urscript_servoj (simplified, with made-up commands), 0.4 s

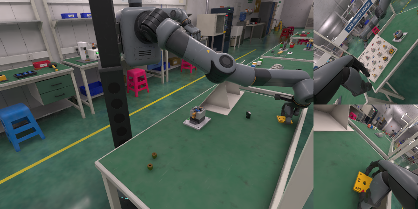R joints 39 41 -18 43 81 -61 -62, 655 -422 688, 1 1 -100, 74 67 1, 31, tips 17 14 111, 27 79 113, 6 44 65, -13 41 57. L joints 38 100 -30 139 109 -44 -22, 458 170 981, 17 -3 -99, -34 94 -8, 6, tips 17 -31 123, 25 -62 125, 6 -44 75, -13 -40 66. Torso joints 582. Base. Camera -131 -921 1163, 24 86 -46, 95 -29 -5
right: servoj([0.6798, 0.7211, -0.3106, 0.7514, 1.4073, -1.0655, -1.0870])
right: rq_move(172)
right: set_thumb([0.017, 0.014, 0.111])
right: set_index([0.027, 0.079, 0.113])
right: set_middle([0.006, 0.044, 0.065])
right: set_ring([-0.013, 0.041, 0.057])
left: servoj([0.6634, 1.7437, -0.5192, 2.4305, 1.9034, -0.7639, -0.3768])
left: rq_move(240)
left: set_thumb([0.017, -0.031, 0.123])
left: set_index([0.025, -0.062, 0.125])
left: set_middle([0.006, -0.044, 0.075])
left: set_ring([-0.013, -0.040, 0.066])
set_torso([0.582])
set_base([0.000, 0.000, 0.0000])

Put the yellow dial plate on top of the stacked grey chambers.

right: servoj([0.6300, 0.7517, -0.3015, 0.8570, 1.4007, -1.0813, -1.0360])
right: rq_move(214)
right: set_thumb([0.017, 0.018, 0.111])
right: set_index([0.027, 0.075, 0.112])
right: set_middle([0.006, 0.045, 0.064])
right: set_ring([-0.013, 0.043, 0.056])
left: servoj([0.6637, 1.7461, -0.5180, 2.4328, 1.9041, -0.7628, -0.3755])
left: rq_move(239)
left: set_thumb([0.017, -0.030, 0.123])
left: set_index([0.025, -0.061, 0.125])
set_base([0.000, 0.000, -0.0001])
